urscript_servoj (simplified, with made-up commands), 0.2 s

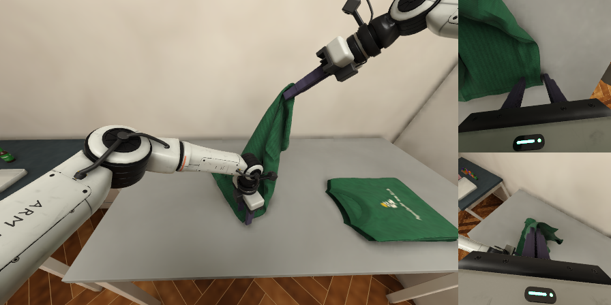R joints -54 137 65 72 135 -59 -10, 636 -185 1228, 44 55 -71, 58 -78 -24, 3. L joints 91 -7 -121 65 -75 62 3, 475 -60 822, 1 0 -100, -91 -41 0, 50. Torso joints 396. Base. Head 0 38. Camera 156 0 1378, 79 0 -62, 0 -100 0
right: servoj([-0.9342, 2.3977, 1.1313, 1.2577, 2.3636, -1.0280, -0.1748])
right: rq_move(250)
left: servoj([1.5815, -0.1300, -2.1093, 1.1266, -1.3128, 1.0863, 0.0447])
left: rq_move(155)
set_torso([0.396])
set_base([0.000, 0.000, 0.0000])
set_head([0.0001, 0.6642])

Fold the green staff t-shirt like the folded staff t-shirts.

right: servoj([-0.9339, 2.3968, 1.1315, 1.2586, 2.3640, -1.0273, -0.1741])
right: rq_move(254)
left: servoj([1.5728, -0.1325, -2.1130, 1.1198, -1.3164, 1.0813, 0.0432])
set_base([0.000, 0.000, 0.0003])
